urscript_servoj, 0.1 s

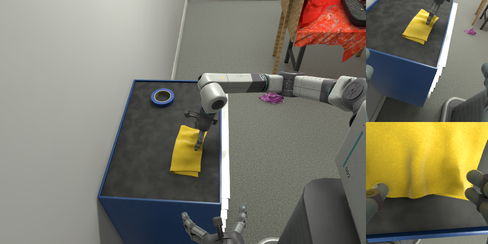R joints 35 52 -25 102 -127 96 -64, 537 -332 1015, 26 -3 -97, -3 -100 2, 92, tips 0 -55 146, 12 54 147, -12 54 147. L joints 29 18 -4 133 80 -99 75, 468 95 1227, 17 -85 -50, -97 -23 6, 126, tips 0 75 145, 12 -74 147, -12 -74 147. Torso joints 346. Camera 480 412 1935, 10 -66 -74, -99 -9 -5
servoj([0.6157, 0.9079, -0.4325, 1.7854, -2.2164, 1.6728, -1.1189]) # right
rq_move(70) # right
set_thumb([0.000, -0.055, 0.146]) # right
set_index([0.012, 0.054, 0.147]) # right
set_middle([-0.012, 0.054, 0.147]) # right
servoj([0.5115, 0.3179, -0.0646, 2.3142, 1.4022, -1.7322, 1.3169]) # left
rq_move(0) # left
set_thumb([0.000, 0.075, 0.145]) # left
set_index([0.012, -0.074, 0.147]) # left
set_middle([-0.012, -0.074, 0.147]) # left
set_torso([0.346])

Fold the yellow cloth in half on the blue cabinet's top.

servoj([0.5525, 0.9270, -0.4395, 1.9228, -2.3170, 1.5650, -1.0122]) # right
rq_move(63) # right
set_thumb([0.000, -0.056, 0.145]) # right
set_index([0.012, 0.056, 0.147]) # right
set_middle([-0.012, 0.055, 0.147]) # right
servoj([0.5119, 0.3178, -0.0651, 2.3126, 1.4017, -1.7320, 1.3166]) # left
